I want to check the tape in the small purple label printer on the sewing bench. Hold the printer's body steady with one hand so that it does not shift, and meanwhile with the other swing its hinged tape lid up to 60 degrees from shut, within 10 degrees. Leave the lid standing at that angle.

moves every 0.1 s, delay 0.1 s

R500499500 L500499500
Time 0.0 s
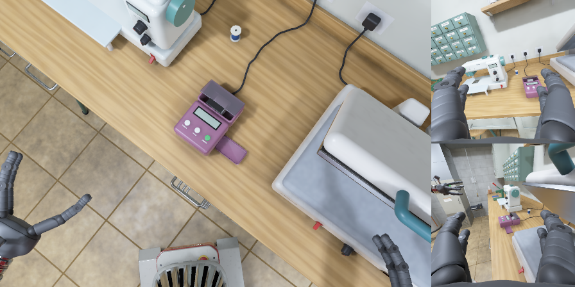C579 R568679227434507575575508566126t518426647i518574647m482574647r482426647e572735140 L424669267551507586581529450126t518574647i518426647m482426647r482574647e367727171

Lt500502499i500498499m500498499r500502499
Lt500510495i500490495m500490495r500510495
Lt500519488i500480489m500480489r500520489
Lt500523483i500476484m500476484r500524484
Lt500518485i500480486m500480486r500520486
hold
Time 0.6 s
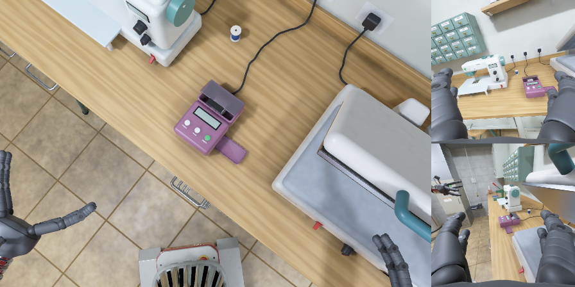C579 R568679227434507575575508566126t518426647i518574647m482574647r482426647e572735140 L424669268551507586581529450126t518595633i518406635m482406635r482594635e367727171

hold
hold
R499499500
R496503504499500499500t500504500i500496500m500496500r500504500 L503502502499500500500t500496503i500504503m500504503r500496503
R491508510498499499500t500507500i500493500m500493500r500507500 L507507506498500500500t500493506i500509505m500509505r500491505
R482517522496499498500t500510500i500490500m500490500r500510500 L513515512496500501500t500490509i500512507m500512507r500488507
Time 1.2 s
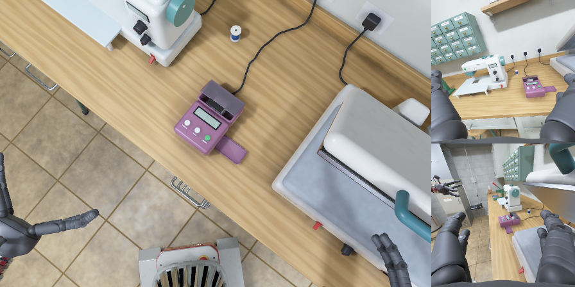C579 R567680228434508575575508566126t518427647i518573647m482573647r482427647e572735140 L424670268551508586581529449126t518601627i518398629m482398629r482602629e367727172

R474524532494499497500t500510500i500490500m500490500r500510500 L518521517494500501500t500489509i500511507m500511507r500489507
R470525537494500496500t500509500i500490500m500490500r500510500 L521524519493500501500t500498501i500501500m500501500r500499500
R470524538494501495500t500507500i500491500m500491500r500509500 L522525518493500501500t500491505i500513507m500513507r500487507
R469523539494502495500t500505500i500496500m500496500r500504500 L523525516492500501500t500499501i500502502m500502502r500498502
R468522540494503495500i500501500m500501500r500499500 L524526515492500501500t500497503i500504503m500504503r500496503
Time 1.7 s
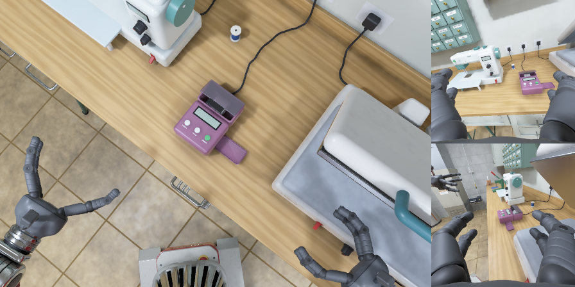C579 R554692244434519573575510566100t518442647i518558647m482558647r482442647e571737146 L433681276551517585581524447126t518589636i518411637m482411637r482589637e374730177

R468521540494503495500t500503501i500487501m500487501r500513501 L525525514493500501500t500499501i500503502m500503502r500497502e522506510
R467519540494504495500t500496500i500499500m500499500r500500499 L525526513492501501500t500486506i500522508m500522508r500478508e523506509
R466517540494506495500t500499499i500499499m500499499r500501499e492506536 L525525512492501501500t500498501i500502501m500502501r500498501e521504510
R465516540494507495500t500505500i500495500m500495500r500505500e486506539 L525525511492500501500t500502499i500495498m500495498r500505498
R465515540493508494500t500503499i500502499m500502499r500499499e481506542 L525525511492500501500
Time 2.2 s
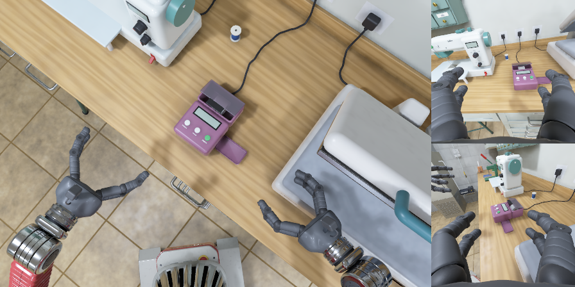C579 R537704266441532574580510560094t518443647i518552647m482552647r482447647e569739161 L447696284551530581580518443126t518579642i518426644m482426644r482574644e386732183

R466514540493509494500t500501500r500498500e476504544 L525525510492500501500t500503499
R466513542493512494500e469503546 L527526508492500501500
R467512542492514493500e464500546 L527526507492500501500
R473508536492514494500e465497541 L524523506492500501500
R478505531493514495500e483492537 L522520505493500501500
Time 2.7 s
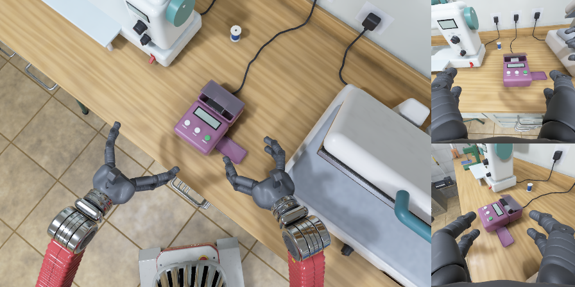C579 R519713288460548578590507542092t518446647i518554646m482554646r482446647e555741185 L461711289550543575580511441126t518586640i518415640m482415640r482585640e397734188

R482502525495512496500e526479538 L519517504494500501500
R489501519496510496500e560465540 L516514502494500501500
R494502515496509497500e563455540 L515512501495500501500
R495503513496508498500e547454538 L513512501496500500500
R495502513496508498500e529458535 L513513502495500500500
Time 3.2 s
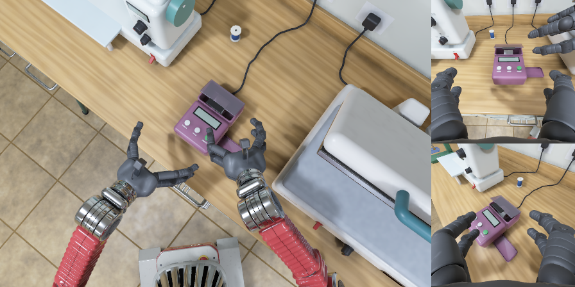C579 R511716302481558579598503521092t518446647i518554646m482554646r482446647e569727206 L471721291549552570580505440126t518585640i518415640m482415640r482585640e405733191

R495502514496509498500e512465532 L515514502495501501500
R496500513496509498500e502473528 L515511501495501501500
R498500508497506499500e497484518 L510508500
R499499504498504500500e497493509 L505504500498500500500
R499498501 L503500499
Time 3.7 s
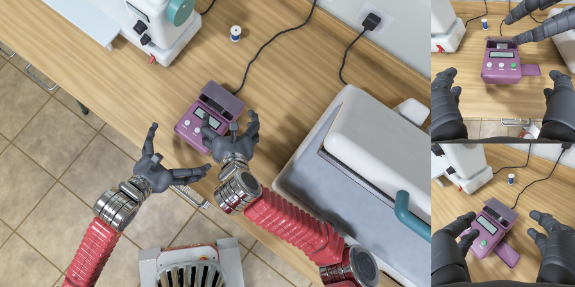C579 R509718309496564577600500506092t518446647i518554646m482554646r482446647e575711222 L478729293549558565579501439126t518585640i518415640m482415640r482585640e410733193

R499498499500500500500 L501499499
hold
hold
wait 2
R500497499 L500498499
L500497499
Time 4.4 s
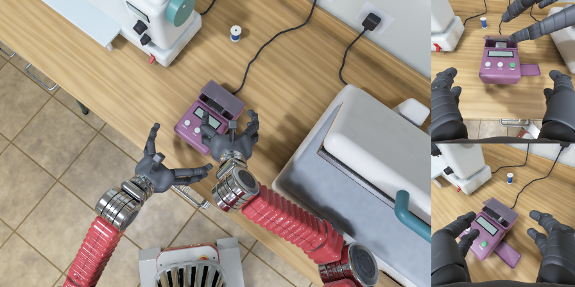C579 R509717309497564576600500504092t518446647i518554646m482554646r482446647e575710223 L478729292549559564579500439126t518585640i518415640m482415640r482585640e411733193

hold
hold
hold
R500499499 L500504501t500496503i500504502m500504502r500496502
R499500500 L501510504500500501500t500493504i500506504m500506504r500494504
R499502501 L503516508499500501500
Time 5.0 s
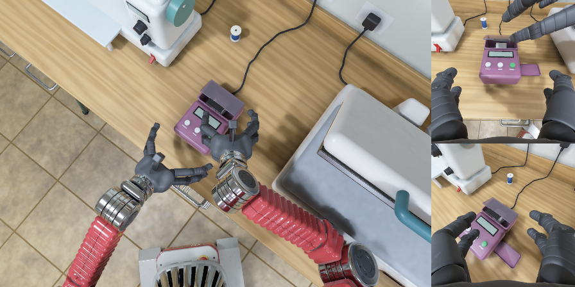C579 R509717309497564576600500504092t518446647i518554646m482554646r482446647e575710223 L478729293549559564579500439126t518585640i518415640m482415640r482585640e411732193

R499503502 L505518512499500501500t500496502i500505503m500505503r500495503
R500504504e502497501 L507520514499499501500i500504502m500504502r500496502
R499505505e503495502 L508519514499499501500t500495502i500509503m500509503r500491503
R500506505e502496502 L509517513499500501500t500501500i500501500m500501500r500499500
R499507505e502497502 L510514512t500500499i500503501m500503501r500497501
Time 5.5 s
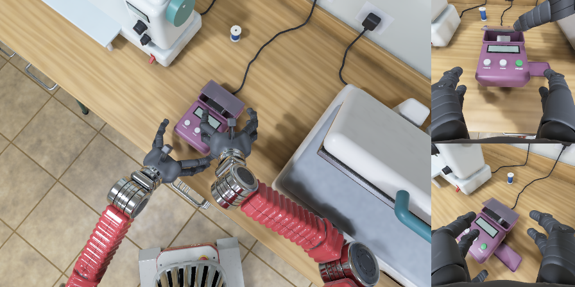C579 R508720311497564576600500504092t518446647i518554646m482554646r482446647e575709223 L481740299548561563580500440126t518577645i518424645m482424645r482576645e413731196

R499507506e501497502 L508511510t500502500i500496499m500496499r500504499
R499507506e501497502 L507507508t500499501i500505501m500505501r500495501
R499507505e501497502 L505504506t500495502i500509501m500509501r500491501
R500508505e501498501 L502502503t500491501
R500507506e501498501 L501500501t500489501i500509500m500509500r500491500
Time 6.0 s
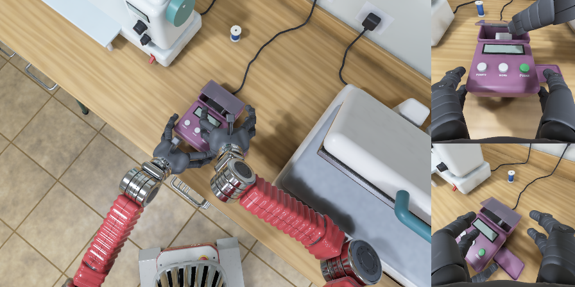C579 R508724314497564576600500504092t518446647i518554646m482554646r482446647e575707224 L485746305548562563580500439126t518576645i518429646m482429646r482571646e417729199

R501507506e501498501 Lt500490500r500499500
R502505506e501498501 Lt500490500i500501500m500501500
R502505505 Lt500499501i500507502m500507502r500492502
R502504504 Lt500496503i500514503m500514503r500484503
R502503502 Lt500493504i500520504m500520504r500482503
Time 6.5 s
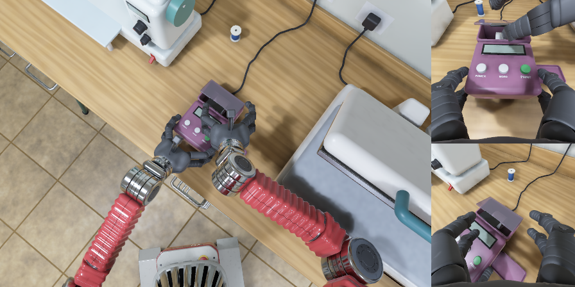C579 R508729318497564576600500504092t518446647i518554646m482554646r482446647e575706225 L486747305548562563580500439117t518566646i518433646m482433646r482567646e418729199

R501501501 Li500517503m500517503r500483503
R501500501
hold
hold
hold
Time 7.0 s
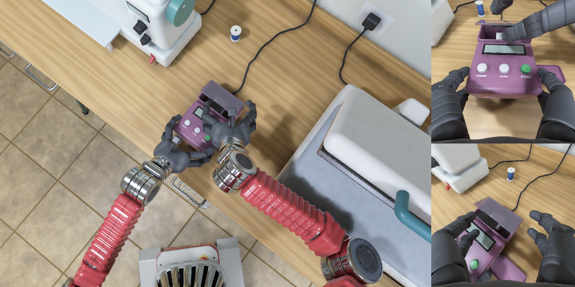C579 R509730319497564576600500504092t518446647i518554646m482554646r482446647e575707225 L486747305548561563580500440116t518567647i518435646m482435646r482566646e418729199

R502500500
R503501502
R505503505
R507504507
R507503508
R507502508
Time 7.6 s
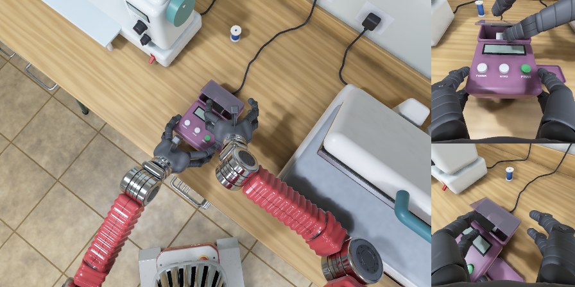C579 R511732321497564576600500504092t518446647i518554646m482554646r482446647e576706225 L486747305548561563580500439116t518567647i518435646m482435646r482566646e418729199

R507497508501499500500
R506493506
R505489504
R503488503
R503487503r500501500
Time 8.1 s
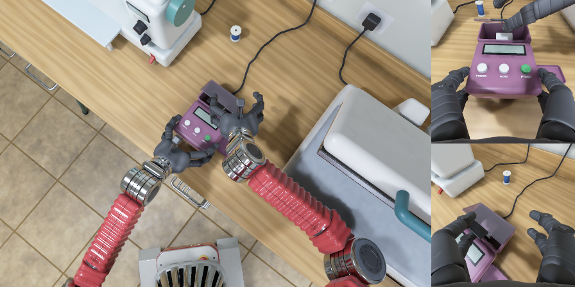C579 R514731325496564577600500505092t518446647i518554646m482554646r482445647e577705226 L486747305548561563580500440116t518567647i518435646m482435646r482566646e418729199

R503488504
R504488504
R505488504
R505489505
R504492505
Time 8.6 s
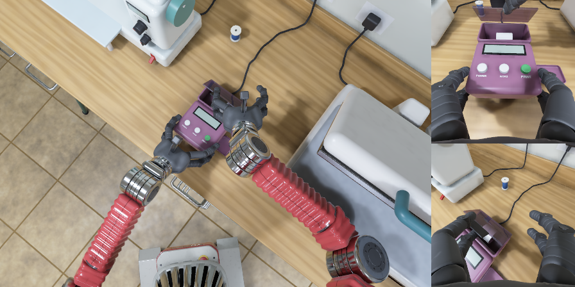C579 R516725328496564577600500505092t518445647i518554646m482554646r482446647e577702227 L486747305548561563580500439116t518567647i518435646m482435646r482566646e418729199

R503494503
R503496501
hold
hold
hold
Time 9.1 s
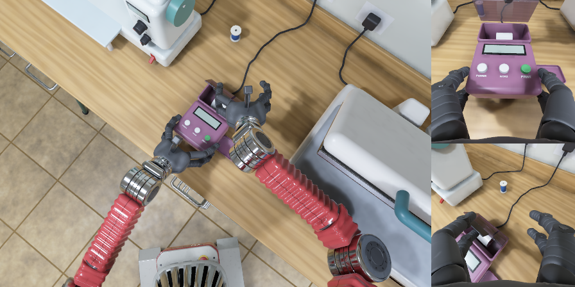C579 R517723330496564577600500505092t518445647i518554646m482554646r482446647e577700228 L486747305548561563580500440116t518567647i518435646m482435646r482566646e418729199

R499498498
R497497496 Lt500494501i500512502m500512502r500486502
R495495492 Lt500498500i500504501m500504501r500496501
R494493488t500499500i500502500m500502500r500498500 Lt500501500i500499500m500499500r500501500
R494492486t500495500i500505500m500505500r500495500
R494491484t500492500i500509500m500509500r500491500 Lt500501500r500501500
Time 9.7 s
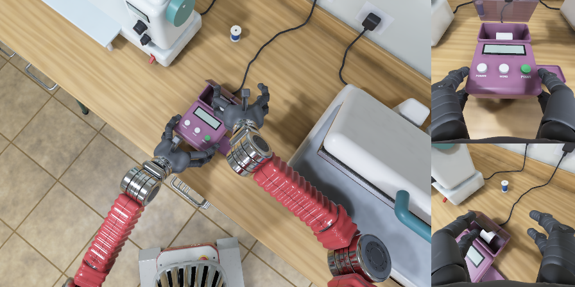C579 R516721327496564577600500505093t518445647i518554646m482554646r482446647e577701228 L486747305548561563580500440118t518568647i518434646m482434646r482567646e418729199

R494491483t500490500i500511500m500511500r500489500 Lt500501500i500499500m500499500r500501500
R495491483t500490500i500511500m500511500r500489500 L500498499t500503500i500497500m500497500r500503500
R496491482t500489500i500511500m500511500r500489500 L498496497t500506499i500492500m500491500r500507500
R497490482i500508500m500508500r500492500 L496493494t500509497i500490498m500490498r500509498
R497490482t500495500 L492489489t500510495i500489497m500490497r500510497
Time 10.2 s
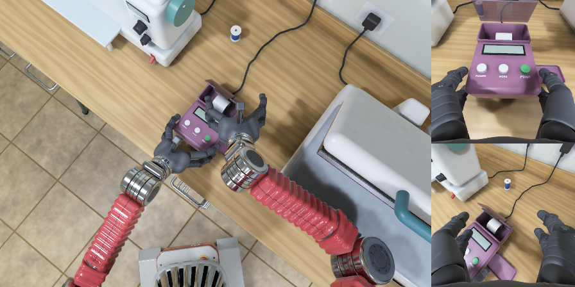C579 R513717318496564577600500505123t518431647i518569646m482569646r482430647e579701226 L486746305548561563580500439126t518572647i518430646m482429646r482572646e417729199

R498491482 L488483485501500499500t500512493i500490495m500490495r500510495
R499491482 L486477482502500498500t500511492i500489493m500489493r500511493e489508488
R500491482 L485474480t500510493i500490493m500490493r500509493
R500491483 L487473480501500499500t500504497
R500492484 L486471482502500499500
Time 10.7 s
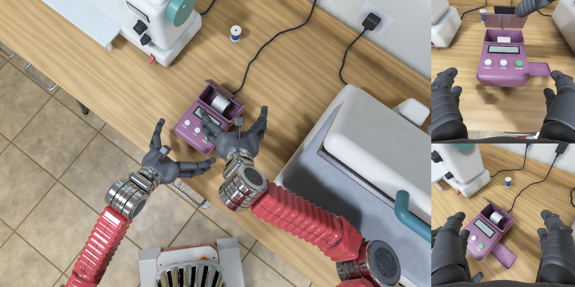C579 R512713309496564577600500505126t518426647i518574646m482574646r482426647e582700225 L479737297549560564580500439126t518589637i518414639m482414639r482586639e412732194

R500494487 L487471483502500499500r500502499
R501495490 L489471484501501499500e492501497
R501496493 L492476488501501499500
R501497496 L495485493501500499500
R500498498 L498493497
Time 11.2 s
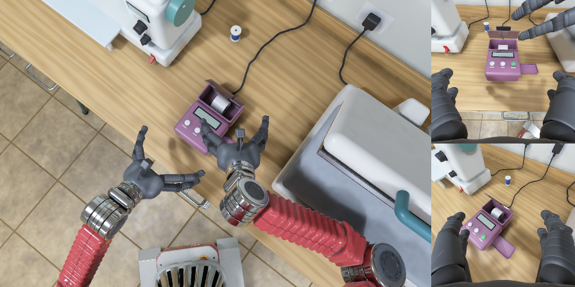C579 R512710303496564577600500505126t518426647i518574646m482574646r482426647e584700224 L473723289550557565579500439126t518590637i518410637m482410637r482590636e406733192

hold
L500498499
hold
hold
hold
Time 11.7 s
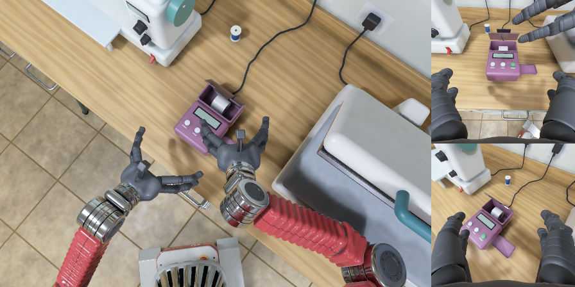C579 R512710302496564577600500505126t518426647i518574646m482574646r482426647e584700224 L472721288550556566579500439126t518590637i518410637m482410637r482590636e406733192

hold
hold
hold
hold
